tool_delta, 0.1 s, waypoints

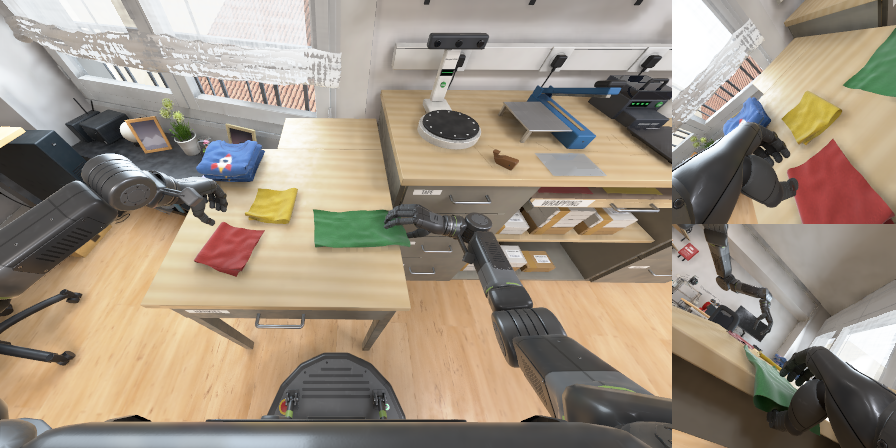R 174 559 401, -79 60 12, -60 -80 9, 50, tips 15 14 124, 21 79 125, 4 80 125, -13 79 122, -27 81 109. L -305 450 374, 0 100 0, -25 0 -97, 31, tips 15 -24 124, 21 -69 125, 4 -70 125, -12 -70 122, -28 -73 109. Base. Head 0 49. Camera 1339, 0 80 60, 100 0 0

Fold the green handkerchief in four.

R499500490502501501488t500506500i500492500m500492500r500492500l500492500 L500500500500500500501t500500500i500500500m500500500r500500500l500500500 B500500500 E504501
